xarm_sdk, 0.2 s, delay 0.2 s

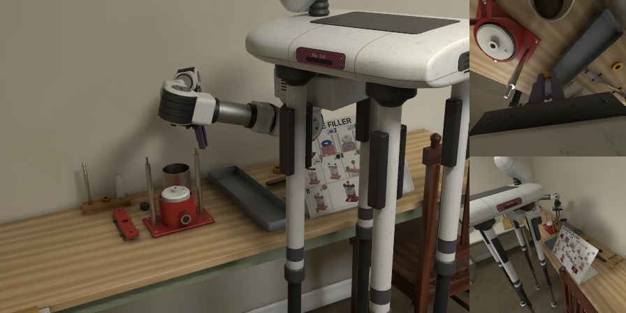R 607 68 230, -12 -8 -99, 54 -84 1, 13. Base. Camera -789 1124 894, 70 -60 -38, -66 -75 -5
arm.set_servo_cartesian([606.5, 67.8, 229.9, 179.7, 8.4, 32.7])
arm.set_gripper_position(99)
base.move(0.0, 0.0, 0.0)

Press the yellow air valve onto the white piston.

arm.set_servo_cartesian([591.0, 158.2, 187.9, 179.9, 9.6, 52.5])
arm.set_gripper_position(0)
